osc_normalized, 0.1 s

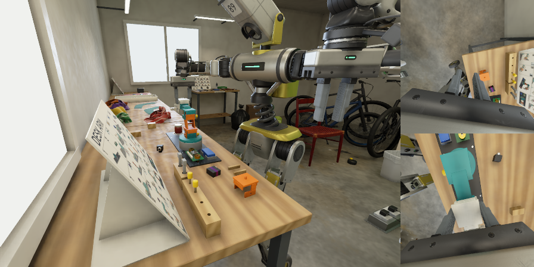R 296 -267 212, 0 0 -100, 98 -22 0, 53. L 329 391 267, -1 0 -100, 79 -61 0, 26. Base. Camera 750 544 352, -54 -78 -32, -82 57 -1

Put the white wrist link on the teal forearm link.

[0.000, 0.000, 0.000, 0.000, 0.000, 0.000, 0.22, 0.000, 0.000, 0.000, 0.000, 0.000, 0.000, 0.52, 0.000, 0.000, 0.000]
